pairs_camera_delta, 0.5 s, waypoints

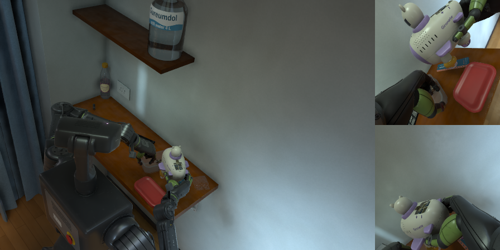R -49 210 1483, -31 -53 79, 94 -6 33, 73, tips 16 3 125, 21 92 126, 4 90 126, -12 85 121, -28 104 102. L -193 174 1586, -17 70 69, -95 7 -31, 16, tips 15 -25 125, 15 -68 125, 7 -43 74, -10 -40 66, -21 -39 59. Base. Camera 1271, 14 -77 -62

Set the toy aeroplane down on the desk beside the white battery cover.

R: position x=+1 y=+0 z=-2 rotation rx=-0.2 ry=+0.6 rz=+0.1 grip=-14 thumb thumb_x=+4 thumb_y=+54 thumb_z=-13 index index_x=-1 index_y=-37 index_z=-4 middle middle_x=+1 middle_y=-20 middle_z=-3 ring ring_x=+0 ring_y=+0 ring_z=+0 little little_x=+0 little_y=+1 little_z=-1 | L: position x=+1 y=+0 z=-1 rotation rx=+0.1 ry=+0.0 rz=-0.1 grip=-1 thumb thumb_x=+0 thumb_y=+0 thumb_z=+0 index index_x=+0 index_y=+0 index_z=+0 middle middle_x=+0 middle_y=+0 middle_z=+0 ring ring_x=+0 ring_y=+0 ring_z=+0 little little_x=-1 little_y=-1 little_z=-1 | base forward=-5 left=+47 turn_left=+0.0
